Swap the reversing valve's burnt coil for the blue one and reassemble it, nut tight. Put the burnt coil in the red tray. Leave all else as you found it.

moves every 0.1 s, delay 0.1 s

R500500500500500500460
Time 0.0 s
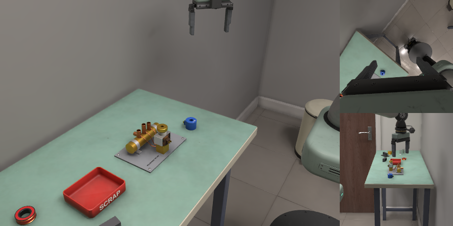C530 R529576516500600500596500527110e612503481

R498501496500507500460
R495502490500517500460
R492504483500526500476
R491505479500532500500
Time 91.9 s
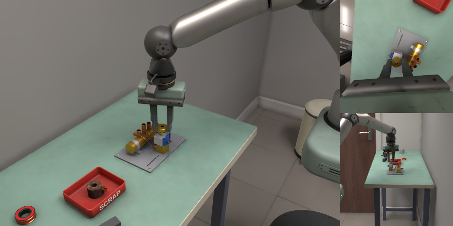C530 R493614429500600500402500522027e577527444

hold
hold
hold
R500500501500501500524
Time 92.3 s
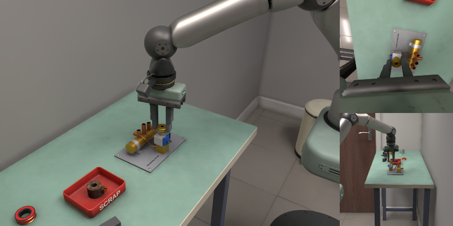C530 R492614429500600500406500534027e578527443

hold
hold
hold
R500497500
R500492500
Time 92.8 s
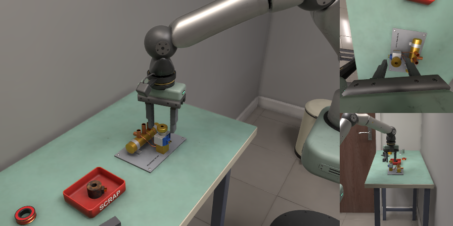C530 R492614430500600500406500535051e578527443

R501482500
R503471501
R508465502
R515465504
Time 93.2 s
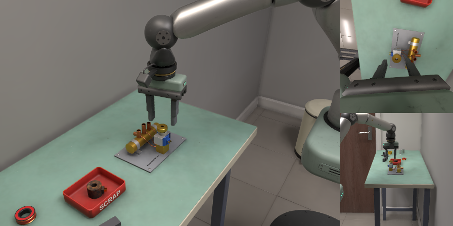C530 R493606430500600500406500535051e580525444

R516472504
R512481502
R507491501
hold
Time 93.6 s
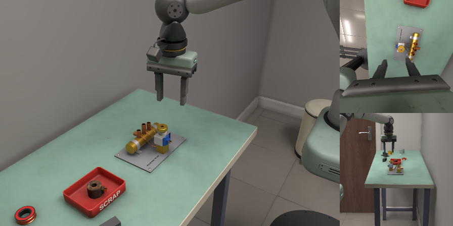C530 R499593431500600500406500535051e587518446

hold
hold
hold
hold
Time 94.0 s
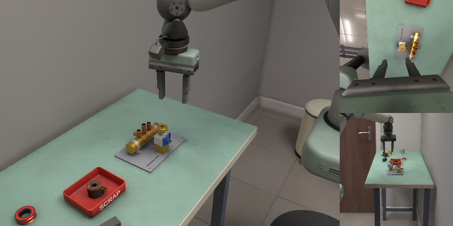C530 R500593432500600500406500535051e588518446

hold
hold
hold
hold
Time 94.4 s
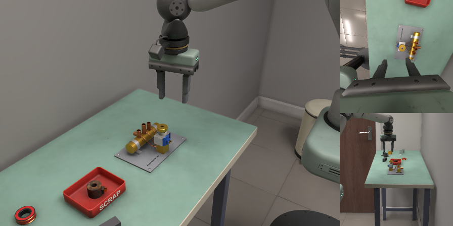C530 R500593432500600500406500535051e588518446

hold
hold
hold
hold
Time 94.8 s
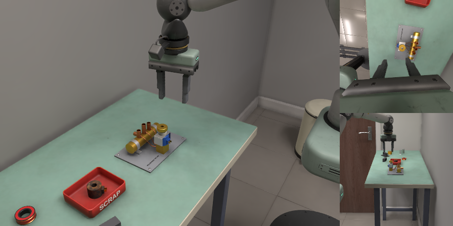C530 R500593432500600500406500535051e588518446

done
